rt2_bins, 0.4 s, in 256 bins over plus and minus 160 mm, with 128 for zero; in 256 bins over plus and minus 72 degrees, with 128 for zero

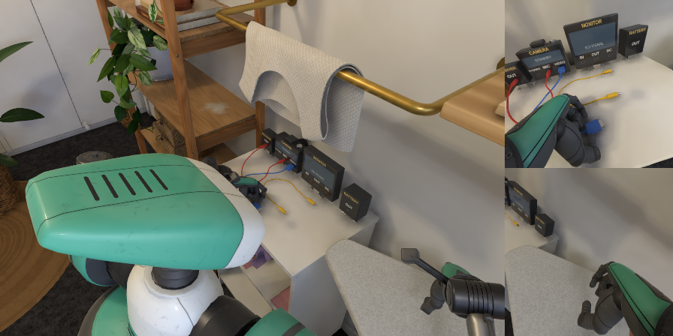R 432 -343 203, 0 15 -99, 100 0 0, 15, tips 17 25 106, 17 68 108, 7 43 74, -10 40 66, -21 39 59. L 528 226 4, -6 -41 -91, -99 13 1, 19, tips 17 -23 106, 17 -71 108, 7 -44 74, -10 -41 66, -21 -39 60. Base. Camera -75 -315 868, 56 51 -65, 66 -75 -2

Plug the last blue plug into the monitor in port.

0 128 128 128 128 128 128 215 128 128 128 128 128 128 128 128 128 128 128 128 128 128 128 128 128 121 128 128 128 204 128 128 128 128 128 128 128 128 128 128 128 128 128 128 128 128 128 128
